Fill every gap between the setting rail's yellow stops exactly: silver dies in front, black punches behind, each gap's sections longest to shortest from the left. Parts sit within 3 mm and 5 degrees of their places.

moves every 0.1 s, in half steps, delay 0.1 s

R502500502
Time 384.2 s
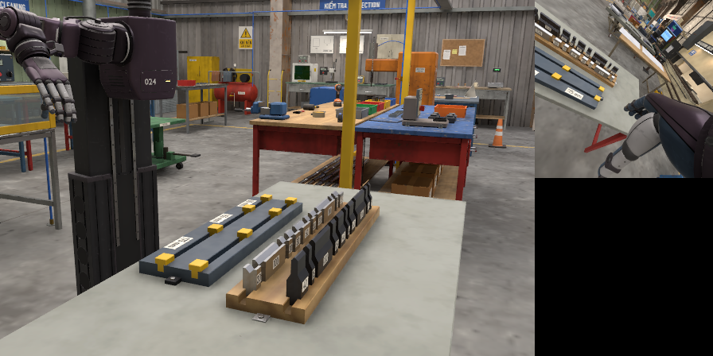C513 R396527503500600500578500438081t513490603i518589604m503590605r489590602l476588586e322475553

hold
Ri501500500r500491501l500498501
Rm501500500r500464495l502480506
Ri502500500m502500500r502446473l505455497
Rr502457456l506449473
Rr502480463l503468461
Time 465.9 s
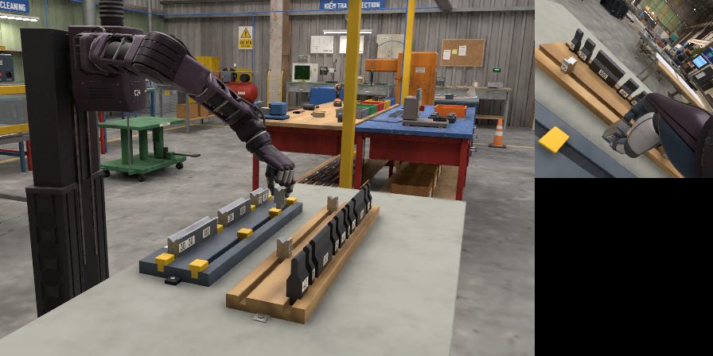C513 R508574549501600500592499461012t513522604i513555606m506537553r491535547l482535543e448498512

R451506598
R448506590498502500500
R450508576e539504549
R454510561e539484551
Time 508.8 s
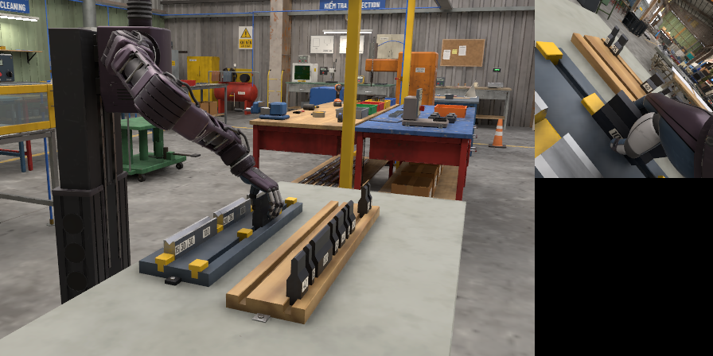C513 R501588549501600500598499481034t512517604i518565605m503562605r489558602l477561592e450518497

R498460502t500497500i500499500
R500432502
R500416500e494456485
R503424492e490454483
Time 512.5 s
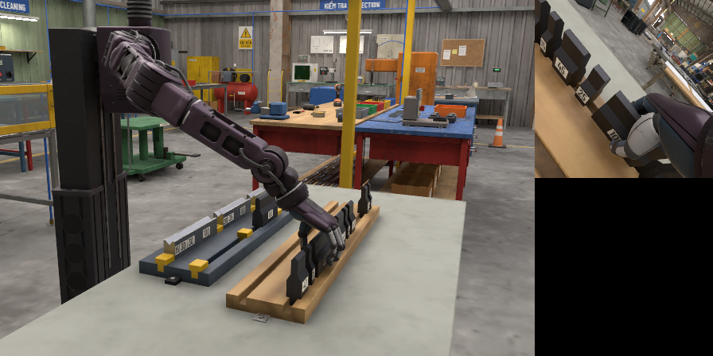C513 R527589477500600500599500484028t512519604i518560605m503559605r489559602l476560592e447513494

Rt500504500i500502500m500495500r500495500l500495500
Rt500499500i500502500m500495500r500495500l501495500
Rt501506499i500496500m500498499r500497500l501498500
Rt502518494i499489498m500495497
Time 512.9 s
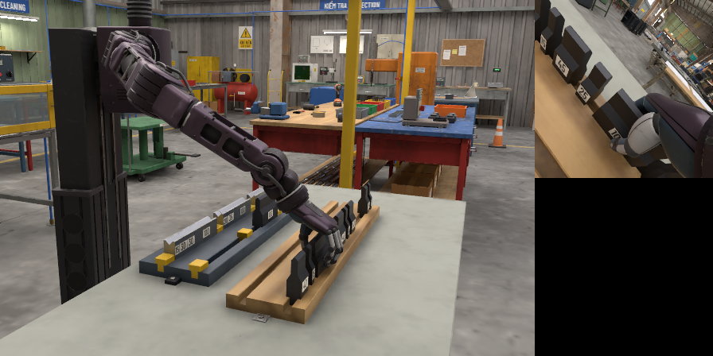C513 R527590477500600500599500484025t512520605i518561605m503556606r489553602l477553592e447513494

Rt503529489i499484496m500493496
Rt503530487i499485495m500492496
Rt503529488i500484495m501490497r501494498l500499500
Rt502528488i500483495
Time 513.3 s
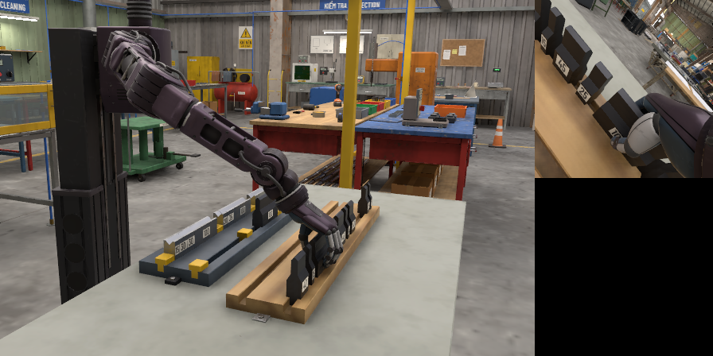C513 R527590477500600500599500484021t513523604i518558605m504555605r490552602l477553592e447513494

R501496504
Rm500490496r500495498
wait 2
R499494504
R499490504
R499486504
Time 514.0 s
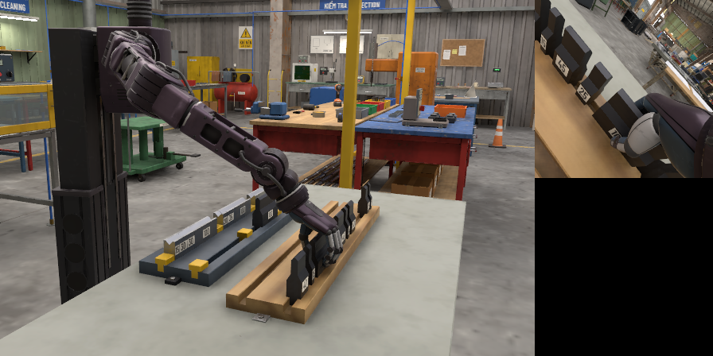C513 R527590477500600500599500484021t513523604i517558605m503555605r489552602l477553592e447513494

R499484504
R499478504
R499472504e497480496
R496466503
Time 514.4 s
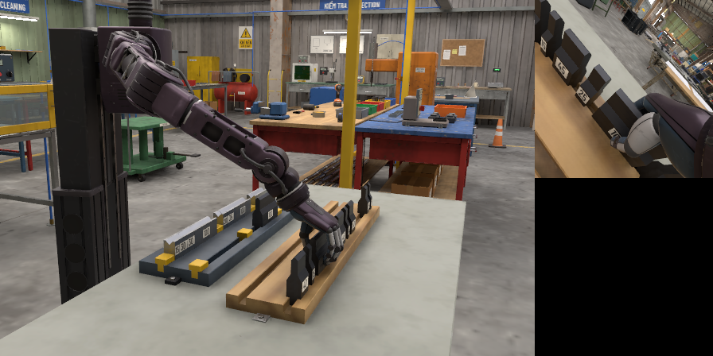C513 R527588477500600500599500484021t513523604i517558605m503555605r489552602l477553592e447511494

R496460503
R499470504
R499482504
Rt501529488
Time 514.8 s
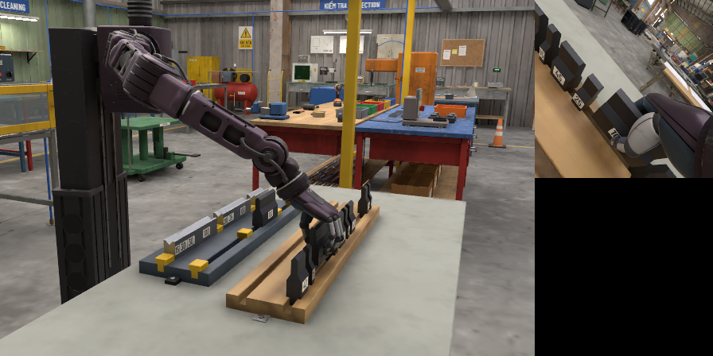C513 R527584477500600500599500484021t513523604i517558605m503555605r489552602l477553592e446509493

hold
hold
hold
R495488505
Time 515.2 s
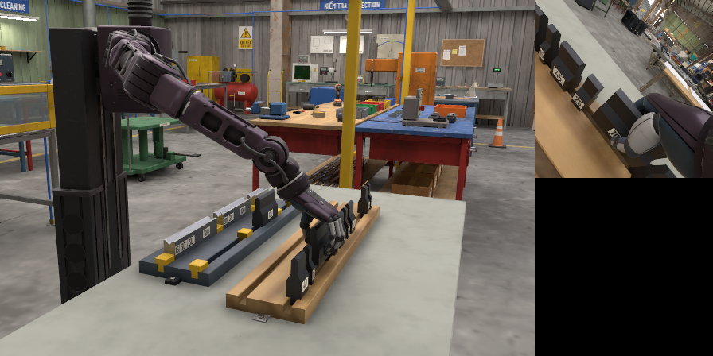C513 R527584477500600500599500484021t513523604i517558605m503555605r489552602l477553592e446509493

hold
R497488505
hold
hold
R485484510t500529488r500496499
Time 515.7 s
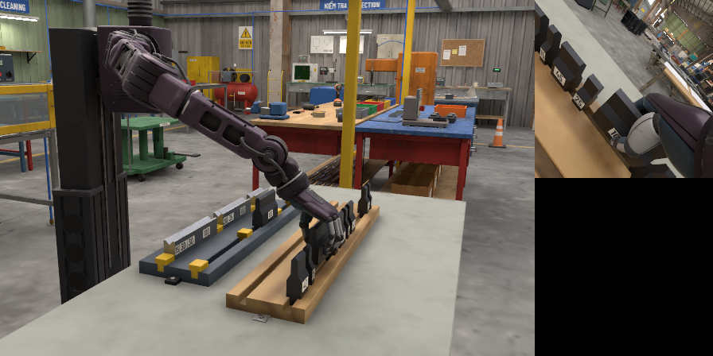C513 R527584477500600500599500484021t513523604i517558605m503555605r489552602l477553592e445508493

R470476516
R451470525
R434468535
R423470545500500502500
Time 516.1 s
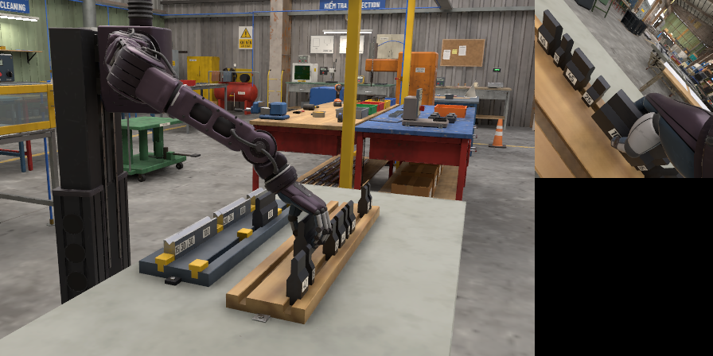C513 R518580481500600500599500484021t512523604i517558605m503555605r489553602l477553592e435504488

R415476554
R413484558
R413490558
R413496560
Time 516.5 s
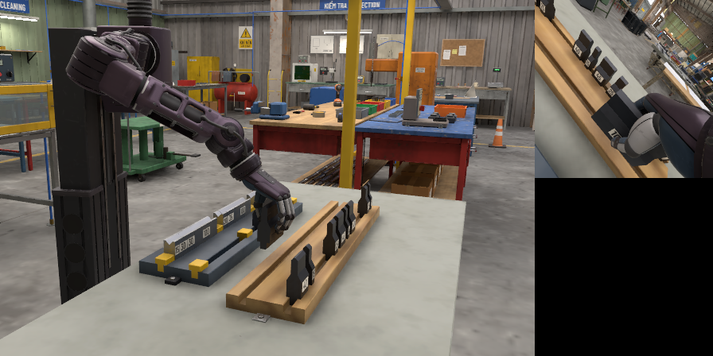C513 R500578492500600500599500484021t512523604i517558605m503555605r489552602l477553592e419501486

R415498558
R425506553
R439512541500500502500
R461518528
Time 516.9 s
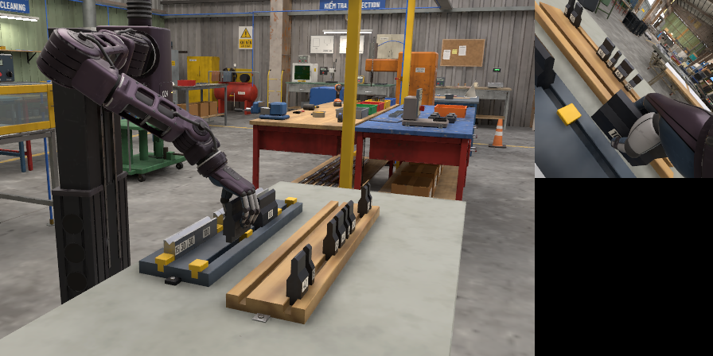C513 R485580502500600500599500484021t512523604i517558605m503555605r489553602l477553592e409498486

R482520515
R495512507
R497500505500500502500
Rr501494498
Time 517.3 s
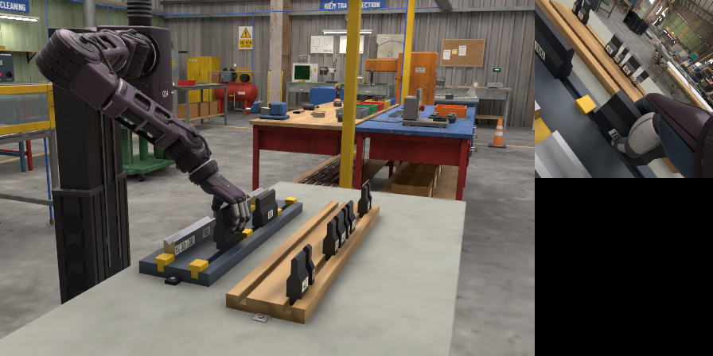C513 R482584504499600501599501484021t512523604i517558605m503555605r489553602l477553592e410499486

hold
hold
hold
R500494502
R502496502
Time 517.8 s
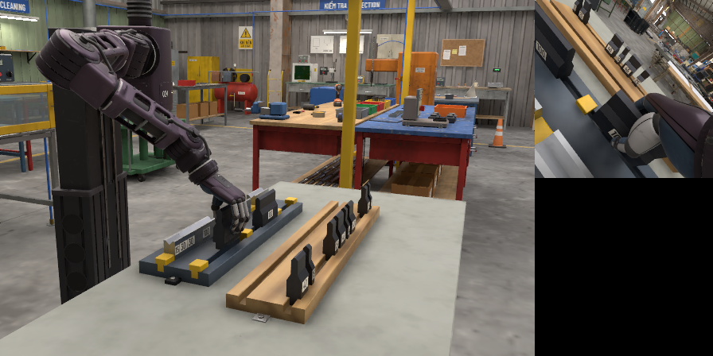C513 R482584504499600501599501484021t512523604i517558605m503555605r489552602l477553592e410499486

hold
hold
hold
R499494504500502498500
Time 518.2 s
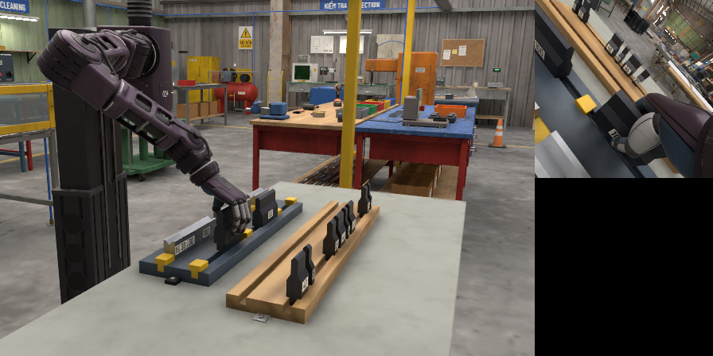C513 R483584504499600501599501484021t512523604i517558605m503555605r489552602l477553592e411499486

R499496508497506496500
R499500510
R501502510
R501502506
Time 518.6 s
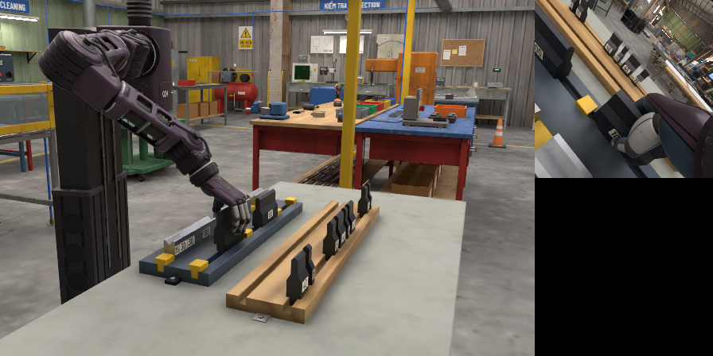C513 R483586505500600500598500481021t512523604i517558605m503555605r489552602l477553592e412500486

R501502504
R499504504
R499504506
R499502506
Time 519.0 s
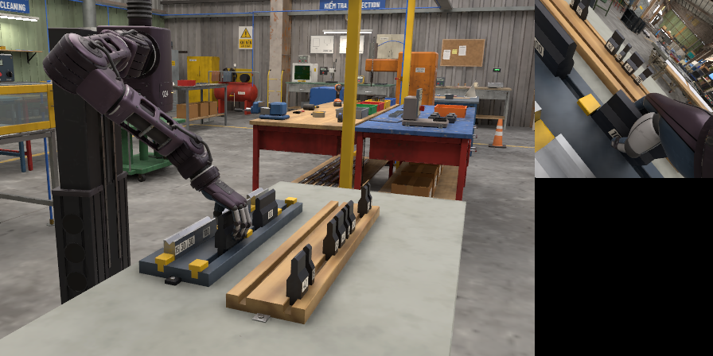C513 R483588505500600500598500481021t512523604i517558605m503555605r489552602l477553592e414501486

R499498508
R499496508
R499496506
hold
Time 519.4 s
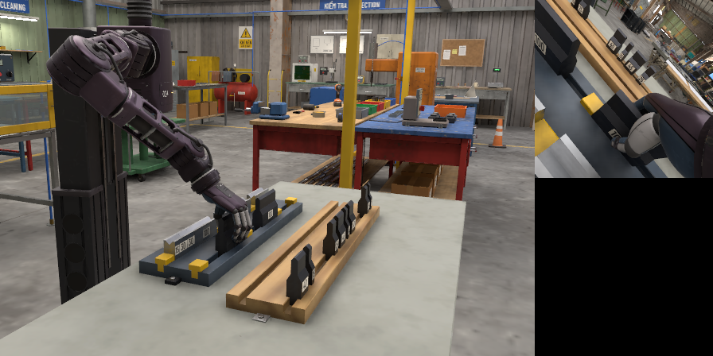C513 R483589506500600500598500481021t512523604i517558605m503555605r489552602l477553592e415502486

R499494504
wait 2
R498500502t500517495i500491498m501494498r500497499
R498498502t500502500i500499500m500499500r500499500
Rt500498500i500502500m500502500r500502500l500502500
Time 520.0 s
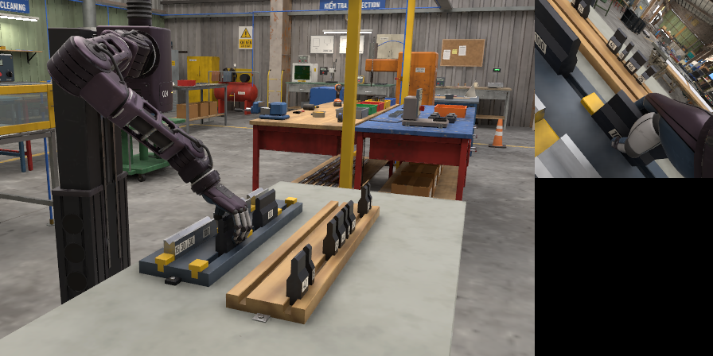C513 R483589506501600500598499481021t512522604i518558605m503555606r489552602l477553592e415502486

R498498502500502500500t500496500i500504500m500504500r500504500l500505500
Rt500491499i500509499m500509499r500508499l500511500
R498494500t500490500i500510500m500509500r500513500l500512500
R498480500t501494500i500504500m500506500r501510500l500510500
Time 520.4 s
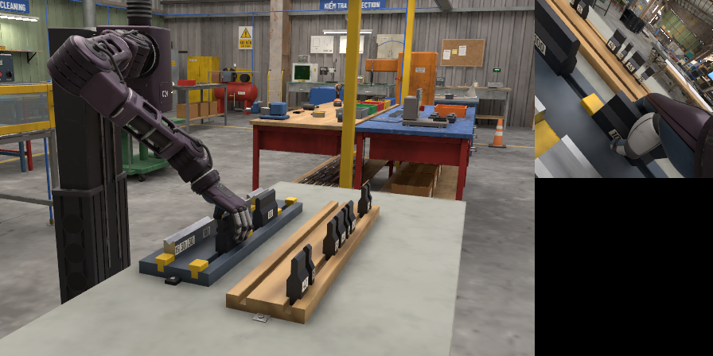C513 R483589506501600500598499480035t512516604i518565605m503562605r489558602l477560592e415502486

R500458502t501498500i500499500
R501432504t500501500
R500414502t500501500
R503420494500498500500e456482506
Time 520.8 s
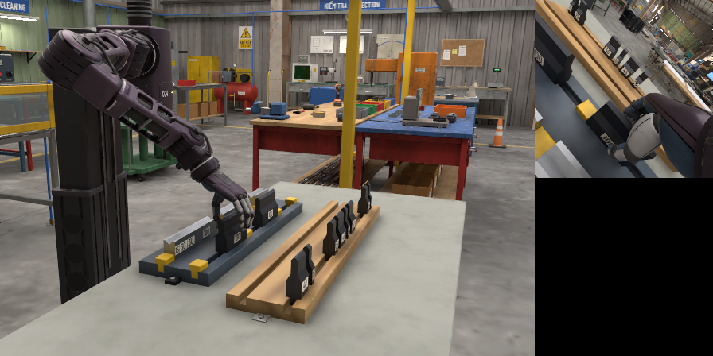C513 R483578506501600500598499480041t513512604i517566605m503566606r490566602l477568592e407497486

R510434484e467490507
R519458475e486496502
R522478471e498498500
R515492480
